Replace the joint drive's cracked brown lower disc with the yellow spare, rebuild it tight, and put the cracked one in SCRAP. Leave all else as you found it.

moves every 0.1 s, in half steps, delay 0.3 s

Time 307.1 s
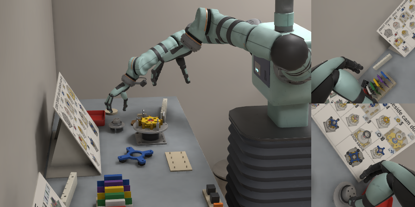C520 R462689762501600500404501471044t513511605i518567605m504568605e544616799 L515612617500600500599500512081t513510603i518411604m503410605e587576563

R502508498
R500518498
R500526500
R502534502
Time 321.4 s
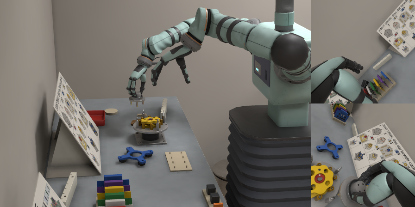C520 R480667754500600500423500436023t513522604i518557605m504558605e556606809 L515612617500600500599500512081t513510603i518411604m503410605e587576563

R460548517502528502500
R470564515500522500500
R474570513500520502500
R476570513502518502500
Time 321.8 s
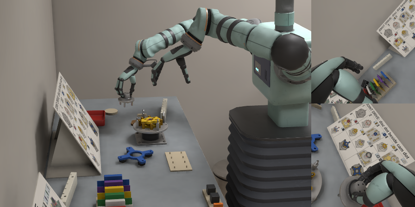C520 R470672758500600500411500454023t513522604i518557605m504558605e550610805 L515612617500600500599500512081t513510603i518411604m503410605e587576563

R478568511502516502500
R482562508500512502500
R492550504500508502500
R500534502
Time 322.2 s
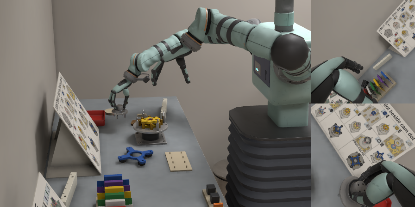C520 R464688761501600500406501467023t513522604i518557605m504558605e546619800 L515612617500600500599500512081t513510603i518411604m503410605e587576563

R502522502
R502512500
Rm499495499
R502498500
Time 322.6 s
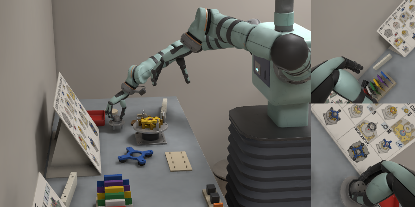C520 R462700762500600500404500472023t513522604i518557605m504558605e545625797 L515612617500600500599500512081t513510603i518411604m503410605e587576563

hold
hold
Rt500509498i500494499m500497499
Rt500503500i500498500m500499500
